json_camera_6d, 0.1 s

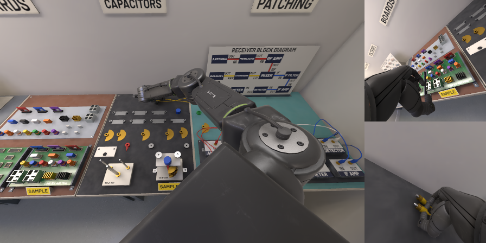R -147 -125 834, 5 49 87, 36 -82 44, 0, tips 15 30 89, 15 49 91, 5 36 56, -8 34 51, -18 33 46. L -513 184 347, -16 65 75, 45 72 -53, 12, tips 14 -22 90, 14 -57 92, 5 -36 62, -8 -34 55, -18 -33 49. Base. Head -42 53. Camera 1443, 0 -60 -80
{"right": {"position": [-0.147, -0.125, 0.834], "rotation": [-0.932, -0.293, 0.212, 0.359, -0.822, 0.441], "gripper": 0.000, "thumb": [0.015, 0.030, 0.089], "index": [0.015, 0.049, 0.091], "middle": [0.005, 0.036, 0.056], "ring": [-0.008, 0.034, 0.051], "little": [-0.018, 0.033, 0.046]}, "left": {"position": [-0.513, 0.184, 0.347], "rotation": [0.878, -0.254, 0.406, 0.452, 0.718, -0.529], "gripper": 0.012, "thumb": [0.014, -0.022, 0.090], "index": [0.014, -0.057, 0.092], "middle": [0.005, -0.036, 0.062], "ring": [-0.008, -0.034, 0.055], "little": [-0.018, -0.033, 0.049]}, "base": [0.000, 0.000, 0.000], "head": [-0.733, 0.926]}

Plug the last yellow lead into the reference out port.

{"right": {"position": [-0.147, -0.125, 0.834], "rotation": [-0.932, -0.293, 0.212, 0.359, -0.822, 0.442], "gripper": 0.000, "thumb": [0.016, 0.040, 0.085], "index": [0.017, 0.038, 0.085], "middle": [0.005, 0.036, 0.055], "ring": [-0.008, 0.034, 0.049], "little": [-0.017, 0.033, 0.044]}, "left": {"position": [-0.513, 0.184, 0.347], "rotation": [0.878, -0.254, 0.406, 0.452, 0.718, -0.529], "gripper": 0.013, "thumb": [0.014, -0.022, 0.090], "index": [0.014, -0.057, 0.092], "middle": [0.005, -0.036, 0.062], "ring": [-0.008, -0.034, 0.056], "little": [-0.017, -0.033, 0.049]}, "base": [0.000, 0.000, 0.000], "head": [-0.733, 0.926]}
